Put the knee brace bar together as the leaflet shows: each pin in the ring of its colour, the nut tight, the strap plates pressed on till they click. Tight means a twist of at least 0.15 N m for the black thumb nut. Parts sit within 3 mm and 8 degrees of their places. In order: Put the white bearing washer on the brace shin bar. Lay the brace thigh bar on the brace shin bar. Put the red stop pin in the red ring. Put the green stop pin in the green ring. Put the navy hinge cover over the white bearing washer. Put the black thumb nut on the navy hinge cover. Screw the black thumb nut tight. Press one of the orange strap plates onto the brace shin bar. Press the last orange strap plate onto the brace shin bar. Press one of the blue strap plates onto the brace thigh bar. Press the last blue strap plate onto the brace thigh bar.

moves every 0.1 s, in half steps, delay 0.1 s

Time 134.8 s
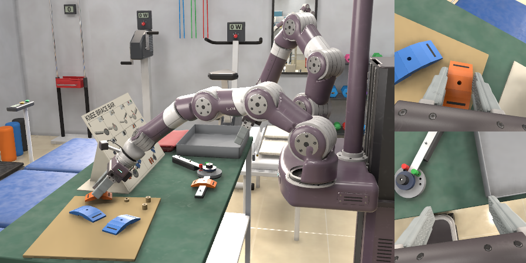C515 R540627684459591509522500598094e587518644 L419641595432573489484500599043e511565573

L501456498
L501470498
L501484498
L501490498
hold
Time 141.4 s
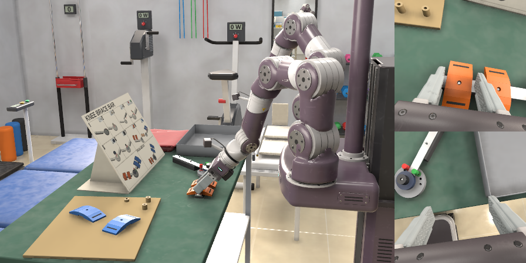C515 R541627684459591509522500598094e587518644 L500646610432573513519501598053e557545571

L501486498
L499470497
L497452494
Re501500498 L485440490e500450482
Re502500496 L454452476500506500500e479456480
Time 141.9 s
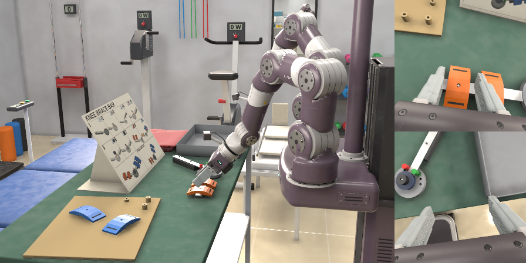C515 R541627684459591509522500598094e587518644 L500639609432573513520501598053e558541568

L419470460500512500521e464476470
L403482452500516500500e460494464
Re499500502 L401486451499516502500e465510459
L404490450499514502500
L404492450501514503500
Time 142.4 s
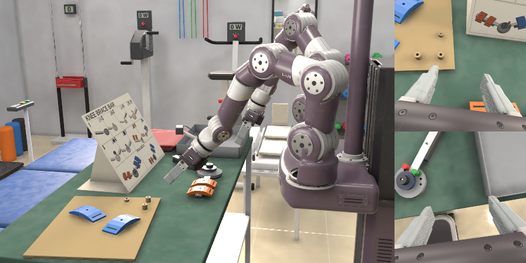C515 R541627683459591509522500598094e587518644 L478633599435573521532500595074e550536560

L402494449501516503500
L402496449499516502500
L405496449499514502500
L406498447501514503500
L405500449501516503500e442546477
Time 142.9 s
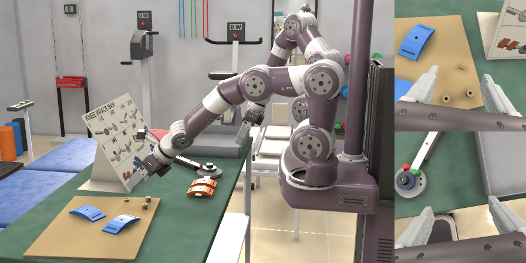C515 R541627683459591509522500598094e587518644 L451632586439573530545500589074e542549550

L406502451501516503500e422526482
L405504453501514503500
L410506456501514503500
L425504461501512503500
L441504470501508503500
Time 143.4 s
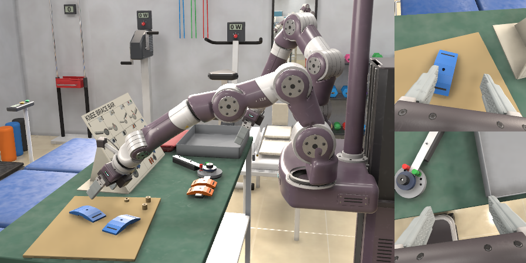C515 R540627683459591509521500598094e587518644 L426634574444573540557500582074e523560544

L461502480501506503500
L477502488501504503500
L488500494
L495498497
hold
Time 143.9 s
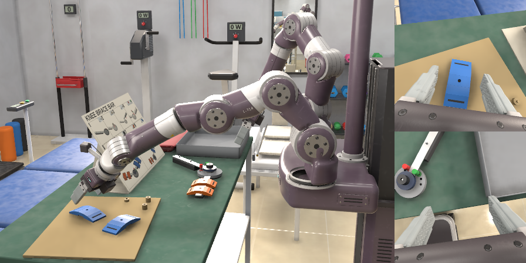C515 R541627683459591509522500598094e587518644 L418635570445572542561500580074e514567541

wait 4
L502498501
hold
L502498501
hold
hold
L500510504
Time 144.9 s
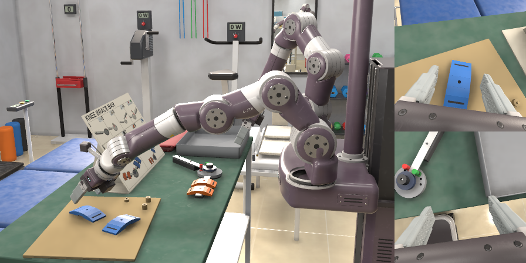C515 R541627683459591509522500598094e587518644 L418635570445572542560500580074e514567541

L494524511499502497500
L494540512
L495546509
L500538504500500500500
L502522501
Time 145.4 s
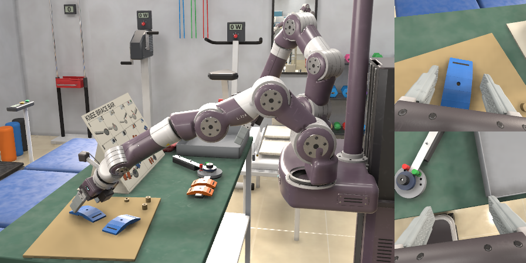C515 R540627683459591509522500598094e587518644 L416644572446573542561499579074e511573542

L502510501
hold
L501500498
L501498498
L501498498500500500467
hold
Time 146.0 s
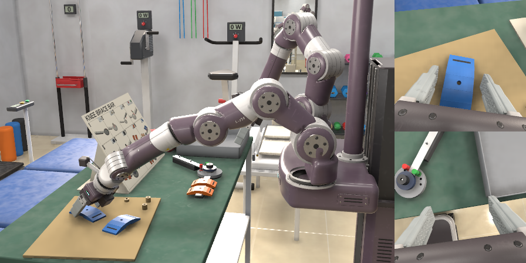C515 R541627683459591509522500598094e587518644 L416647573446573542561499579074e510575543

hold
hold
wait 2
L502492501
L502480501
L503464499
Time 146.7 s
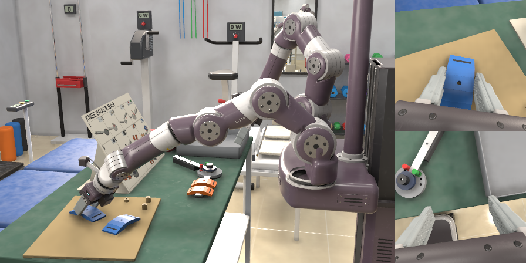C515 R540627683459591509522500598094e587518644 L416646573446573542561499579049e510575543

L503452499
L503452499
L503462499
L503476499
L500488500
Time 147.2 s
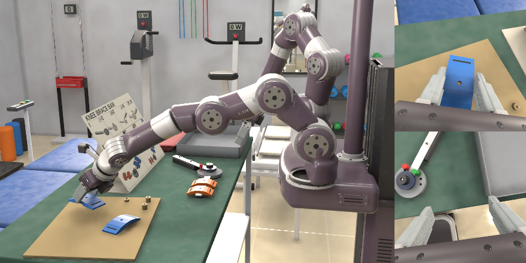C515 R541627683459591509522500598094e587518644 L417635573446573542561499579049e512567542

L500494500
hold
hold
L508496502500494500500
L517494506500488500500
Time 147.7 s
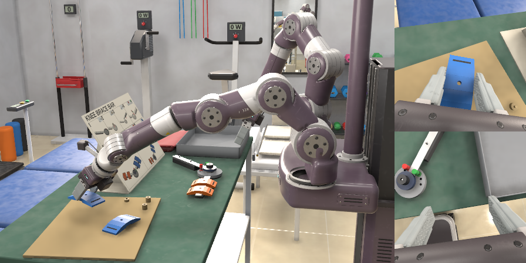C515 R540627683459591509522500598094e587518644 L416634573446573542561499579049e511566542

L529492513500480500500e532476517
L540490518500474500500
L547490522500468500500
L550492521500464500500
L545492521500466500500
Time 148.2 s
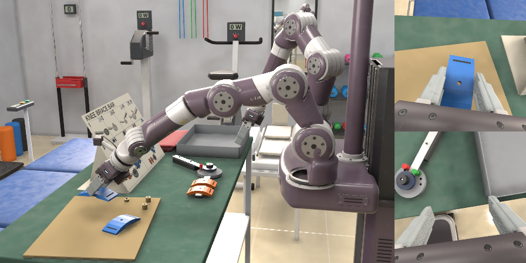C515 R541627683459591509522500598094e587518644 L426633577437573528541499591049e520558547

L543494522501470498500
Re501500498 L545496521501470498500e483420545
Re502500496 L551498519500466500500e498444548
Re501502498 L556498518500464500500e508464549
L558500519500464500500
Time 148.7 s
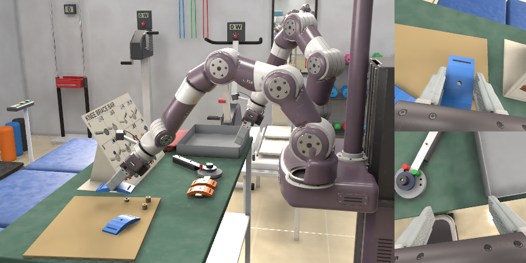C515 R540627683459591509522500598094e587518643 L438631583431572509512499599049e520539559

L557502520498462499500
L555502520498462499500
L557504520499462497500
L556504522501462498500
L558506523500464500500
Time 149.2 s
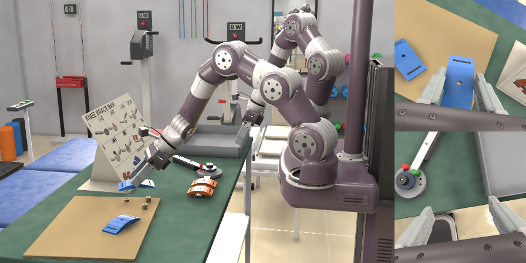C515 R541627684459591509522500598094e587519643 L454631589433572482474499597049e527535574

L559506521500464500500
L556506522501464498500
L554508521499464497500
L550510517498468499500
L540508514500476500500
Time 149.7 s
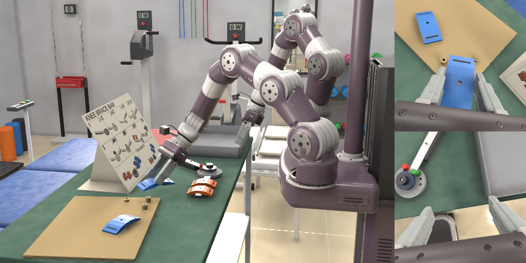C515 R541627684459591509522500598094e587519643 L467633595441572463447500585049e531538583

L528504510501482498500
L518502505501488498500
L510500503500494500500
L506500501
hold
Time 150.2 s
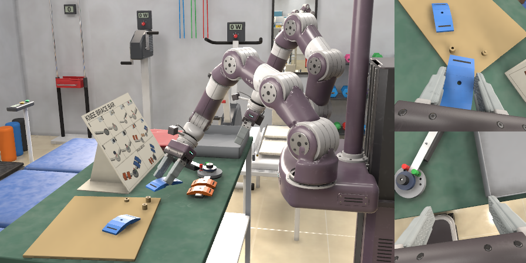C515 R541627684459591509522500598094e587519643 L472634597446572456437500578049e533541587

hold
hold
hold
L502498496
L501498494
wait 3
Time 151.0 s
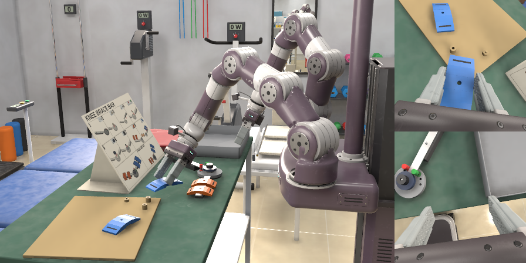C515 R541627684459591509522500598094e587519643 L472634597446572456437500578049e533541587

B500497500
B500490500
L502498501 B500479500
B500468501
B499458501
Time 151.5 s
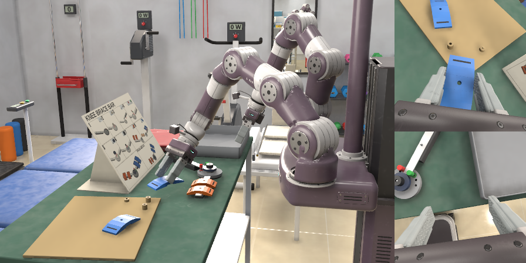C515 R542627689459591509522500598094e588519648 L473634602446572457437500578049e534541592

B499449501
L504498502 B499442501
L502498501500498500500 B499437501
B499434501
B499433501
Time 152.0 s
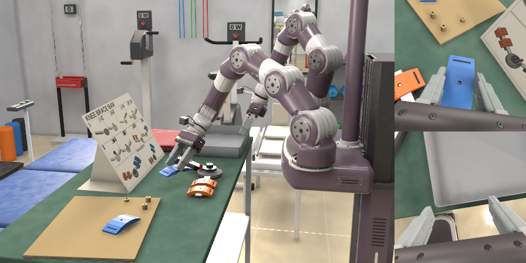C515 R548627718459591509521500598094e594519675 L480634631447572456436500577049e541541619

B499435501
B499438501
B499442501
B499449501
B499457501
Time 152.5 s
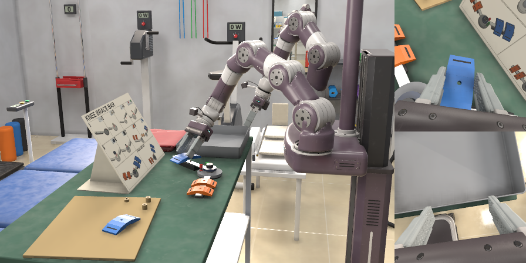C515 R556627751459591508521500598094e602518708 L488634664447572455436500577049e548541652

B499467500
B500478500
B500489500
hold
hold
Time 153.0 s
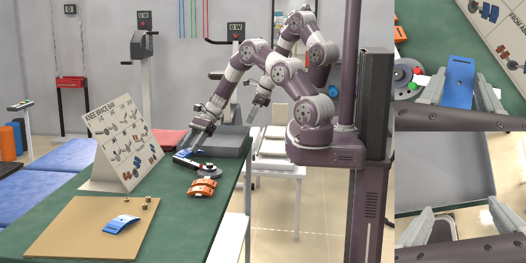C515 R559627764459591508521500598094e606518723 L491634676447572455436501577049e552541667

hold
L504498502
hold
hold
hold
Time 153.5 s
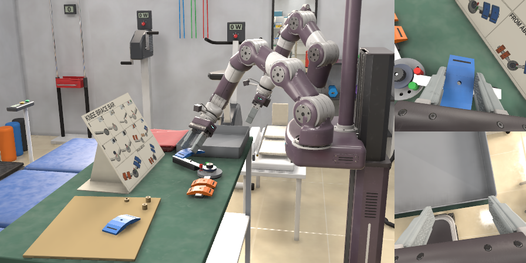C515 R559627764459591508521500598094e605519724 L491634676447572455436500577049e552541667

L502512496500502500500
L502526496
L502530496500502500500
L502526496
L504518497501502498500
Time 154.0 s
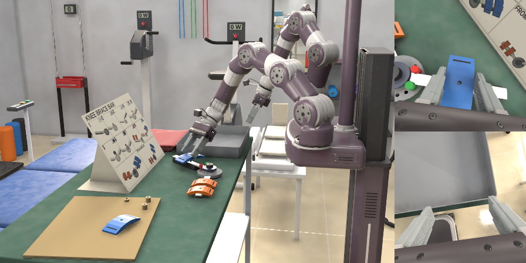C515 R559627764459591509521500598094e605519724 L491640676447572456437501577049e551544668

L501512498
L501510498
L501510498
L501510498
L501510498
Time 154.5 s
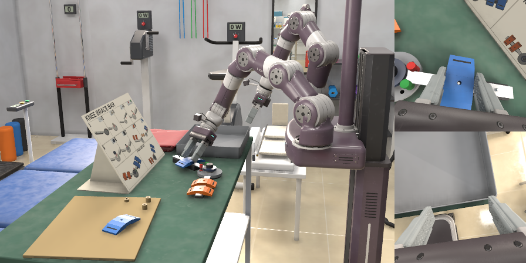C515 R559627764459591509521500598094e605519724 L491643676447572456437501578049e550546669

L501510498
L501510498
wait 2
L501506498
L501502498
L501498498
L501494498
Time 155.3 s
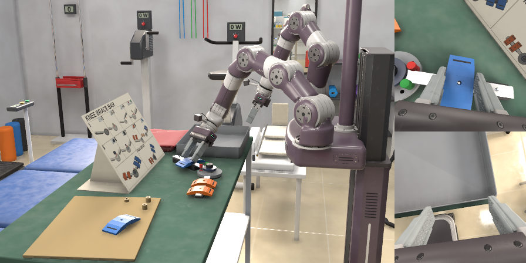C515 R559627763459591509521500598094e605519724 L491644676447572456437501578049e550547670

L501492498
hold
hold
hold
L502500496
L502502496
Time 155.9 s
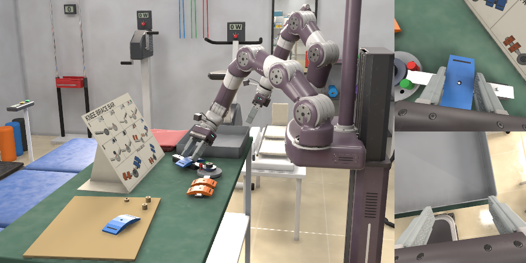C515 R559627763459591509521500598094e605519724 L491643676447573456437501578049e550546669

hold
L503500499500500500514
L503500499502500501510
L502498496
L502486496
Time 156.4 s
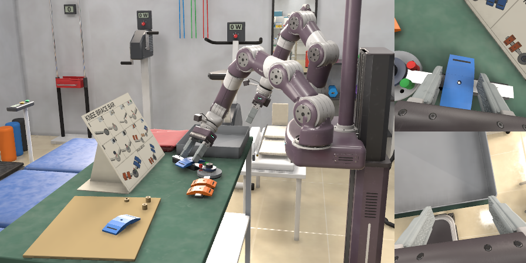C515 R559627763459591509521500598094e605519724 L491644676447572456437501578059e550547670

L500470496
L496456482
L487452460500498500500
L476466429500494500500
L467482407500490500515
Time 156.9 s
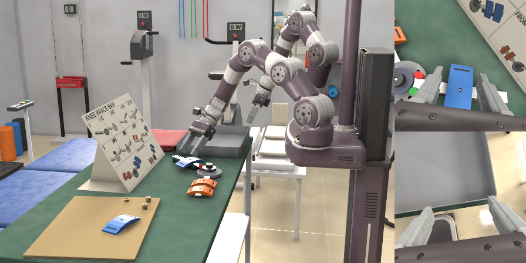C515 R559627764459591508521500598094e605519724 L489635670447573456437500577059e550538662

L463488398499490502500
L464490396499492502500
L465492394497492501500
L465494394498490499500
L464494396500490500500
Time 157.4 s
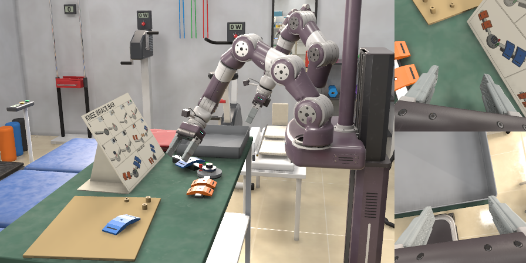C515 R559627763459591508521500598094e605519724 L480633645450572452431500572074e544535651

L464496396499490502500
L466496397499492502500
L466496397499492502500
L464498396499490502500
L464498396499490502500
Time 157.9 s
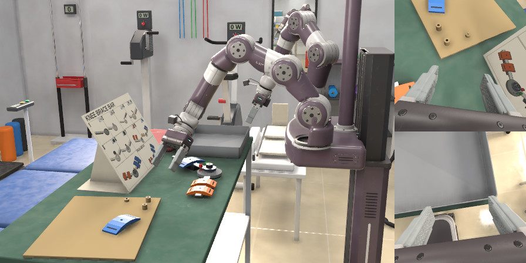C515 R559627763459591508521500598094e605519724 L471632618455573448425500566074e537535635

L464498396499492502500
L464498396499492502500
L464500396499490502500
L466502397499490502500
L465502398499492502500
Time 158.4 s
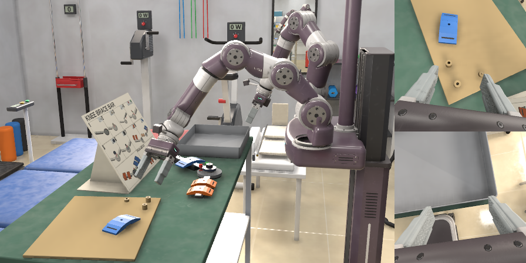C515 R559627763459591509521500598094e605519724 L461632590459573445420500559074e531539620

L463502398499492502500
L465504398499492502500
L466506404499492502500
L472504420499494502500
L479502437499494502500
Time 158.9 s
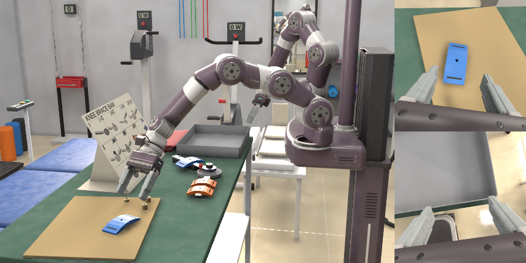C515 R559627763459591509521500598094e605519724 L451634563464573442415500553074e525548606

L486500457
L491500475
L496498487
hold
L500498500
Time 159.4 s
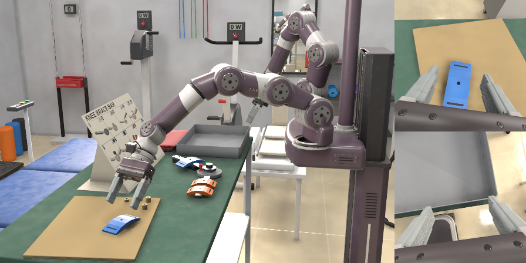C515 R559627763459591509521500598094e605519724 L447635552465573441414500550074e523554600

hold
hold
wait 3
L503496504
hold
hold
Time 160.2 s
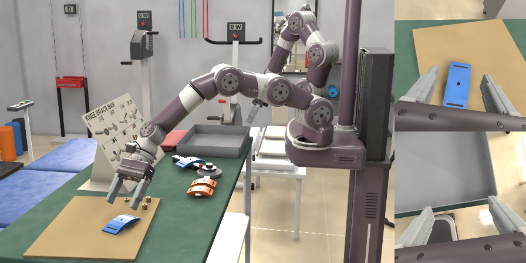C515 R559627763459591509521500598094e605519724 L447635552465572441414499551074e523554600

hold
L499510497
L496526495499500497500
L494538495
L496544495
